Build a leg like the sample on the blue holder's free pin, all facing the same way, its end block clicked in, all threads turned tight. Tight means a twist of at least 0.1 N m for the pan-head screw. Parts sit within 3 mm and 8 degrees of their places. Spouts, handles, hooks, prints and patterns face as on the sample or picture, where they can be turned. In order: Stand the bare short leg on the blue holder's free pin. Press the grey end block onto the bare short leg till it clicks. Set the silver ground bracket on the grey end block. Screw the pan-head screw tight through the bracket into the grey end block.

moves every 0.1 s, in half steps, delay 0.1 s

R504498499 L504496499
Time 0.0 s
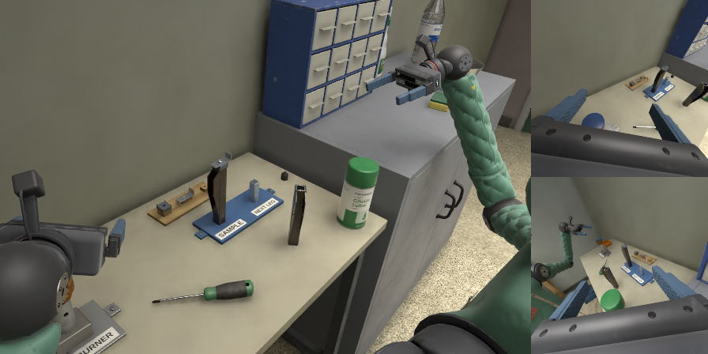C533 R576593488413529461462510592110e691681490 L438603365485539591599513511110e452677234

Re516492499
Re545470499
Re561456498
Re563448497
Re560450494
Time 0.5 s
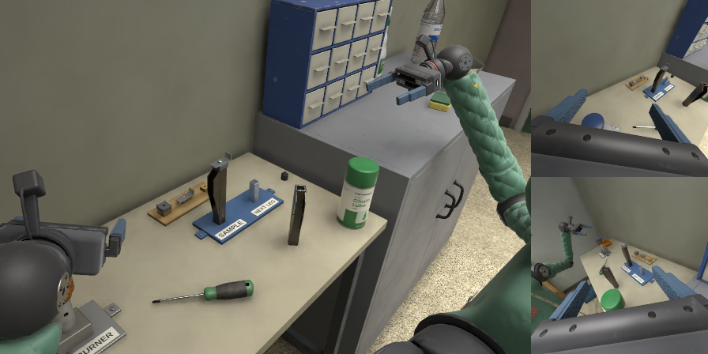C533 R577592488413529461462510592110e704672489 L438603365485539591599513511110e452677234

R502498500e554452493
Re552448493
Re548448494
Re545446493
Re539450492
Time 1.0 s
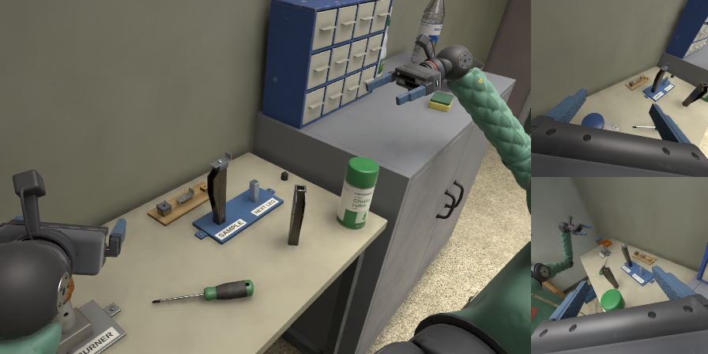C533 R576592488413529461462510592110e718657487 L438603365485539591599513511110e452677234

Re535450493
Re529454494
Re529454492
Re523456493
Re521460494 L502498498
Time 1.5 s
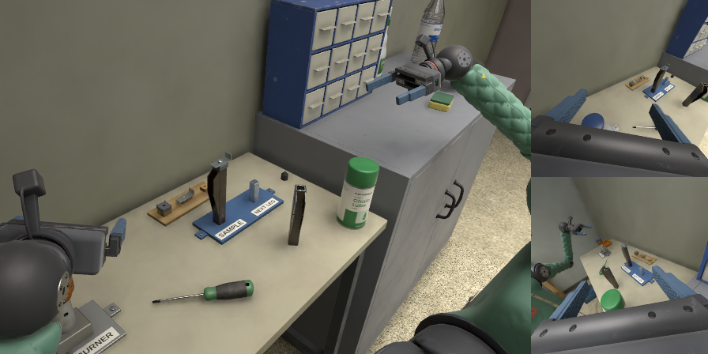C533 R576592488413529461462510592110e728643485 L438602365485539591599513511110e452677234

Re517464494
Re515462495
Re517462492
Re515464493
Re509470496
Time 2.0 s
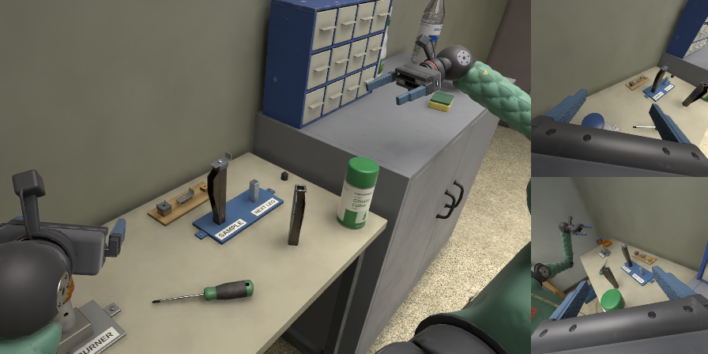C533 R577592488413529461462510592110e734632482 L438602365485539591599513511110e452677234

Re509474496
Re507474496
Re507476496
Re507476496
Re504476497 Le498496498
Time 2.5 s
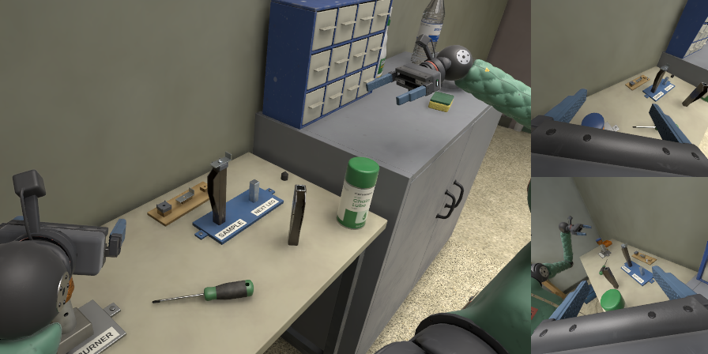C533 R577593488413529461462510592110e737624480 L438603365485539591599513511110e452677234

Re502478500
Re504482499
Re502480498 Le498494500
Re502480498
Re502482498 Le500496500
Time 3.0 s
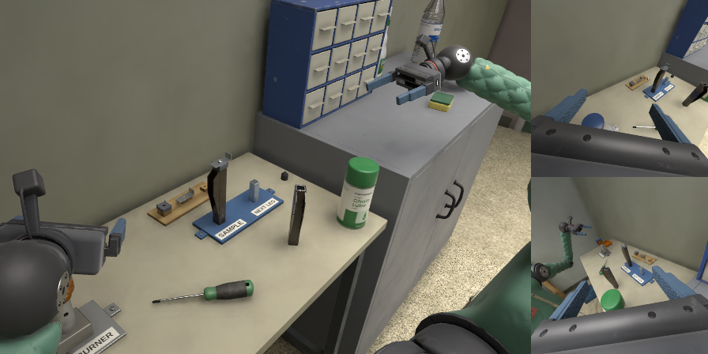C533 R577592488413529461462510592110e739618478 L438603365485539591599513511110e452677234

Re500482498
Re502484498
Re502480498
hold
Re502482498
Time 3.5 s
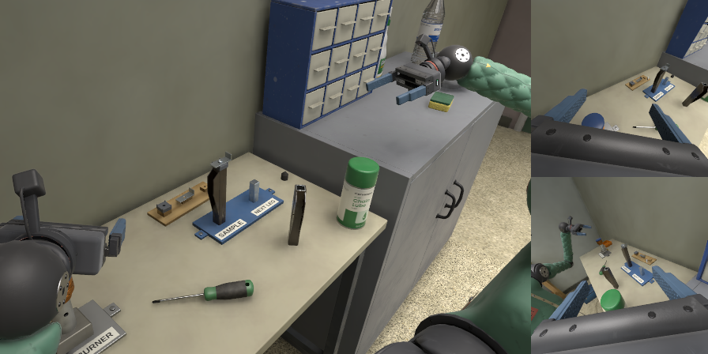C533 R577592488413529461462510592110e741613477 L438603365485539591599513511110e452677234

hold
Re502480498
hold
Re502480498
hold
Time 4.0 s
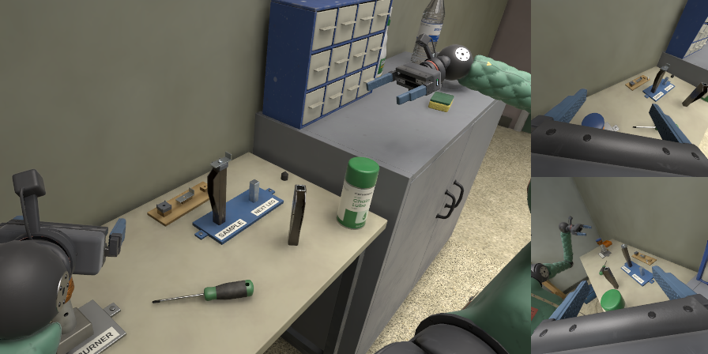C533 R577593488413529461462510592110e742609476 L438603365485539591599513511110e452677234

hold
Re495494503
hold
hold
hold
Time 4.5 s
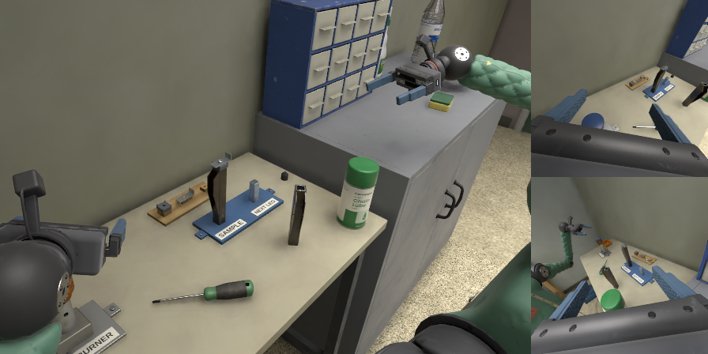C533 R577592488413529461462510592110e742607475 L438603365485539591599513511110e452677234

R499500496500500500460
R488508482502504498460
R475520466505508493460
R457534448508512490464
R444544434510516488500e470466521
R440546427509518486500
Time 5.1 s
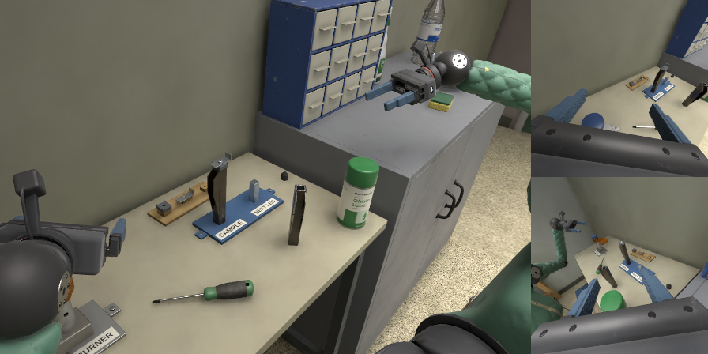C533 R569599479412536468469508595068e738603478 L439603365485539591599513511110e452677234

R440546427507518484500
R440548429507518484500
R440548429507518484500
R440548427507518482500e409402533
R442548426507518482500
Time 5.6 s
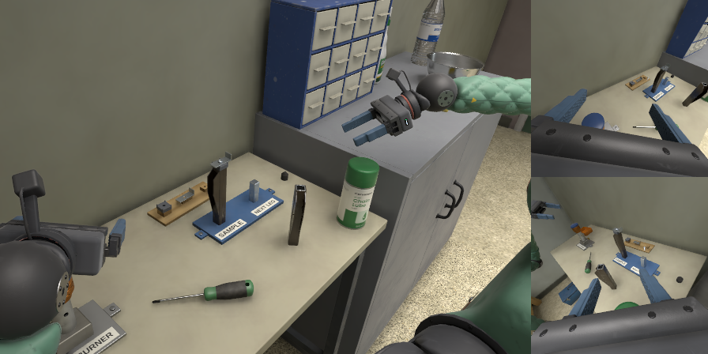C533 R552613459415550486487505599068e720584486 L438603365485539591599513511110e452677234

R442546426507518482500
R443546430505518483500
R448540437503516485500e366440532
R461534447504514489500e380452523
R476520464503510493500e417472513
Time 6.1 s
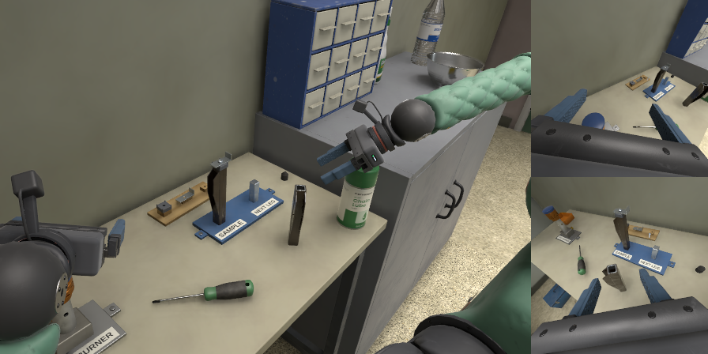C533 R536626441423564502503501600068e687564494 L438603365485539591599513511110e452677234

R488510480e451488508
R496504491500502498500e473496506
R501500496e482498504
hold
hold
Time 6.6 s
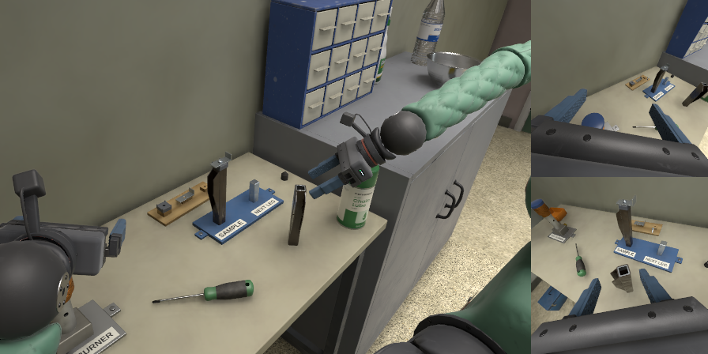C533 R533628436425566505506500600068e680562495 L438603365485539591599513511110e452677234

hold
R502498500
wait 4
R506496499
hold
hold
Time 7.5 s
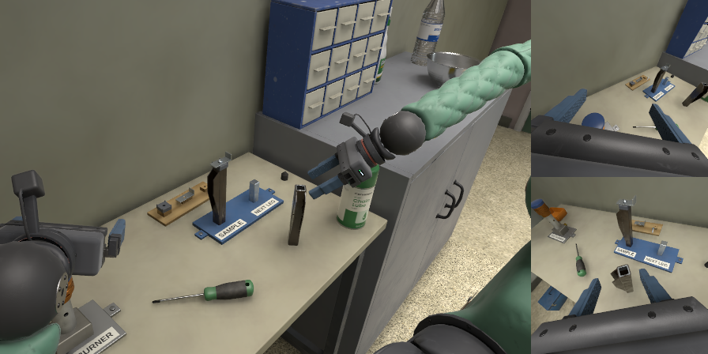C533 R533628436425566505506500600068e681562494 L438603365485539591599513511110e452677234

hold
R492516502500494500500
R482536502500490500500
R476546503500492500500e459526521
R476546501500494500500e455524519
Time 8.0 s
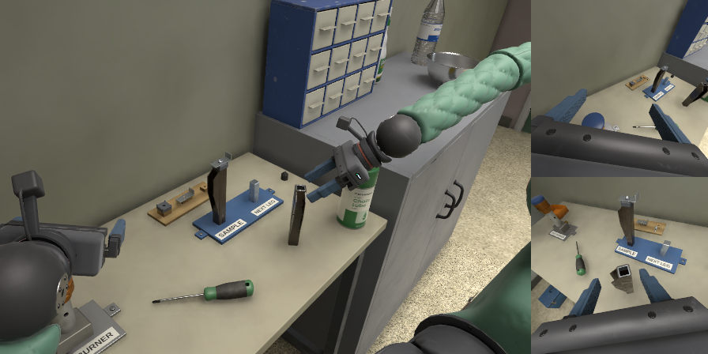C533 R530634437425566501502500600068e676566497 L438603365485539591599513511110e452677234

R479538498e459524519
R487526498500498500500
R494514499
R498506498
hold
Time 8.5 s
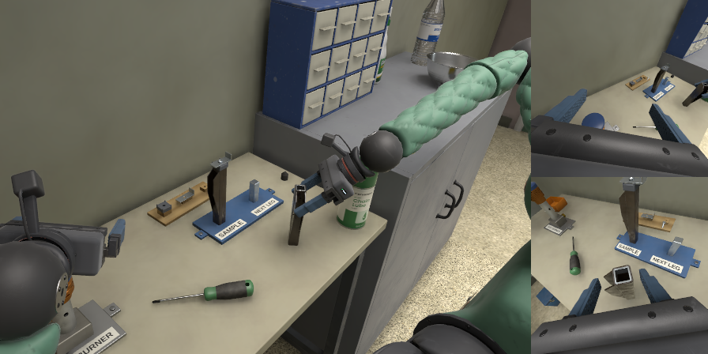C533 R525642437425566499499500600068e670570500 L438603365485539591599513511110e452677234

R502498500
R504498501500500500460
R504498499500500500460
R502496500500500500460
R502496500500500500460
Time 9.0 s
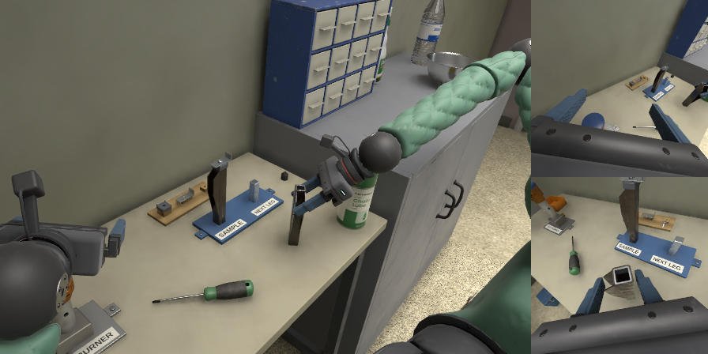C533 R525642437425566499499500600042e669570500 L438603365485539591599513511110e452677234

R502498500500500500490
R504498499500500502490
R504498499500500502490
hold
hold
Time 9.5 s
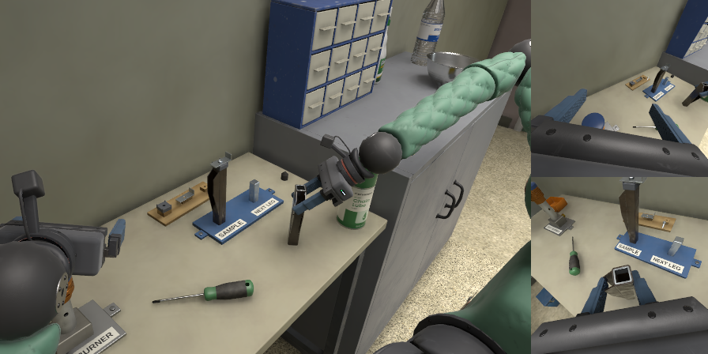C533 R525642437425566499499500600042e670571501 L438603365485539591599513511110e452677234

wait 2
R502480502500504500500
R499462506500510500500e496472489
R486450523500518500500e487464486
R472446543500528500500e478466490
R462446563500534500500e465468489
